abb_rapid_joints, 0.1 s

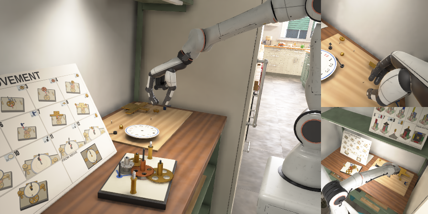R joints 11 1 112 11 36 -38, 639 -39 94, 1 0 -100, 100 7 1, 21, tips 21 45 177, 34 87 178, 9 87 178, -14 57 94, -30 55 85. Torso joints 392. Camera 184 930 390, 40 -87 -29, -90 -44 7
MoveAbsJ [11.4,1.2,112.5,10.9,35.5,-38.3], vmax, fine, tool0;
g_MoveTo 20.7;
Set_thumb [21.4,45.4,176.7];
Set_index [33.9,87.2,178.0];
Set_middle [9.4,87.4,178.4];
Set_ring [-13.7,56.9,93.8];
Set_little [-30.0,55.1,84.8];
Set_torso [392.5];

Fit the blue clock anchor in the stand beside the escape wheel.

MoveAbsJ [19.0,6.7,106.4,18.9,41.0,-56.5], vmax, fine, tool0;
Set_thumb [21.4,45.3,176.7];
Set_index [33.9,87.3,178.0];
Set_middle [9.4,87.5,178.4];
Set_ring [-13.8,56.8,93.9];
Set_little [-29.7,55.2,84.9];
